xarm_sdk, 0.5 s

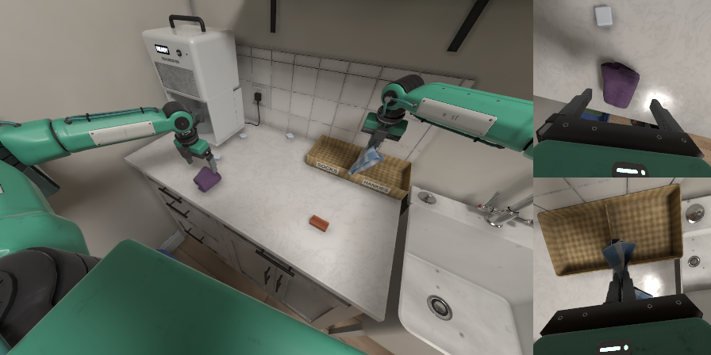R 755 -119 184, 20 -3 -98, -17 -99 0, 4. L 514 454 108, 11 -2 -99, -6 -100 1, 108. Base. Head 22 46. Camera 130 32 576, 64 26 -72, 37 -93 0
right.set_servo_cartesian([754.6, -118.9, 183.6, -179.9, -11.9, -9.7])
right.set_gripper_position(32)
left.set_servo_cartesian([513.8, 454.3, 107.9, 179.4, -6.5, -3.5])
left.set_gripper_position(835)
base.move(0.0, 0.0, 0.0)
head.move(22.0, 46.0)

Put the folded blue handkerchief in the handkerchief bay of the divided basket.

right.set_servo_cartesian([829.6, -154.6, 152.6, -179.5, -14.9, -10.6])
right.set_gripper_position(0)
left.set_servo_cartesian([513.8, 454.4, 107.9, 179.4, -6.4, -3.5])
base.move(0.0, -0.1, 0.0)
head.move(21.9, 46.0)
